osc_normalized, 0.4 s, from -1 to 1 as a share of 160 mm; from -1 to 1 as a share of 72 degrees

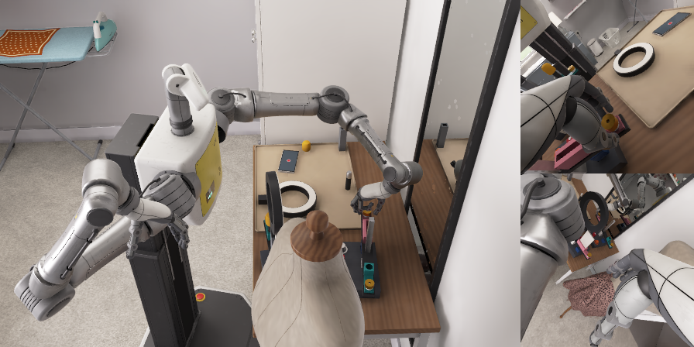R 130 -427 570, -3 -23 -97, 76 63 -17, 104, tips 9 -10 133, 25 112 135, 7 113 135, -11 113 131. L 614 208 152, -1 1 -100, 100 2 -1, 38, tips 14 -23 134, 25 -78 135, 7 -77 135, -11 -43 71. Base. Camera 588 -1190 1515, -19 73 -65, 98 22 -4

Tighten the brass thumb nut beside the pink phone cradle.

[0.000, 0.000, 0.000, 0.000, 0.000, 0.000, -1.00, 0.000, 0.000, 0.000, 0.000, 0.000, 0.000, 0.000, 0.000, 0.000, 0.000, 0.000, 0.000, -0.006, -0.002, 0.001, -0.001, 0.003, 0.253, 0.27, 0.000, 0.000, 0.000, 0.000, 0.000, 0.000, 0.000, 0.000, 0.000, 0.000, 0.000, 0.000, 0.000, 0.000, 0.000]
